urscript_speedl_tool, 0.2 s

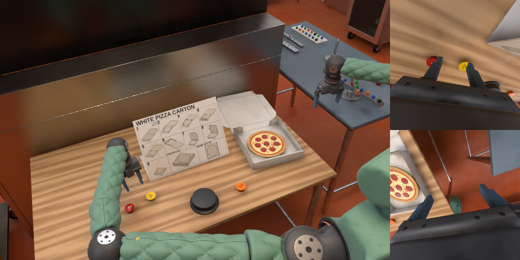R 587 1000 1316, 0 100 0, 97 0 26, 110. L -339 1125 948, 17 98 -13, 86 -8 51, 58. Base. Camera 2023, -4 65 76, 100 6 0

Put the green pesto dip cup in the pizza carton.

speedl(in_tool([0.000, 0.000, 0.000, 0.00, 0.00, 0.00]), a=5) # right
rq_move(0) # right
speedl(in_tool([0.198, -0.031, -0.041, -0.07, -0.09, -0.66]), a=5) # left
rq_move(121) # left
set_base([0.000, 0.000, 0.00])
